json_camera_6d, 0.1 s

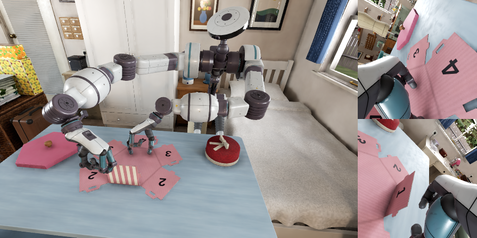R -298 193 642, -9 96 28, 96 16 -24, 23, tips 24 28 133, 25 89 135, 8 55 93. L -191 159 875, -1 100 4, 99 1 11, 43, tips 14 -15 151, 21 -103 153, 8 -54 93. Camera 1461, 2 -86 -52
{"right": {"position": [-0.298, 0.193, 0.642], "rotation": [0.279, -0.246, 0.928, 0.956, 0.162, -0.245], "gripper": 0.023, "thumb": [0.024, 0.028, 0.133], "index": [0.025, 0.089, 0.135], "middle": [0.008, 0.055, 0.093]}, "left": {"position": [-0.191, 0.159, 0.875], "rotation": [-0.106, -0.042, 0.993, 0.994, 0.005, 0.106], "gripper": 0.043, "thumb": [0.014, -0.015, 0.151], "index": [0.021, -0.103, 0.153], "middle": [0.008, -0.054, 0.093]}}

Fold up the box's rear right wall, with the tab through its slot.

{"right": {"position": [-0.344, 0.202, 0.645], "rotation": [0.251, -0.222, 0.942, 0.966, 0.123, -0.228], "gripper": 0.023, "thumb": [0.024, 0.027, 0.133], "index": [0.025, 0.089, 0.135], "middle": [0.008, 0.054, 0.093]}, "left": {"position": [-0.191, 0.170, 0.877], "rotation": [-0.107, -0.049, 0.993, 0.994, 0.014, 0.108], "gripper": 0.029, "thumb": [0.019, -0.021, 0.152], "index": [0.022, -0.101, 0.153], "middle": [0.008, -0.054, 0.093]}}
